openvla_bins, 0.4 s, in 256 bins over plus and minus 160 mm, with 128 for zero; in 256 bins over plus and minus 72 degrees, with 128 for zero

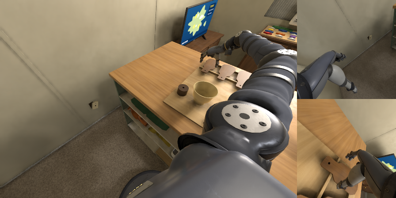R 413 -248 782, 12 52 85, -76 -50 42, 88, tips 15 -5 124, 24 98 125, 6 98 125, -10 40 66, -22 39 60. L -466 207 194, 0 64 77, 64 59 -49, 96, tips 15 12 123, 21 -106 124, 4 -106 125, -13 -107 122, -28 -104 102. Base. Head -40 50. Camera 503, 0 -64 -77

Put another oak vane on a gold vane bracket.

136 138 140 128 129 130 234 128 128 128 128 128 128 128 128 128 128 128 128 128 128 128 128 128 128 128 128 128 255 128 128 128 128 128 128 128 128 128 128 128 128 128 128 128 128 128 128 128 128
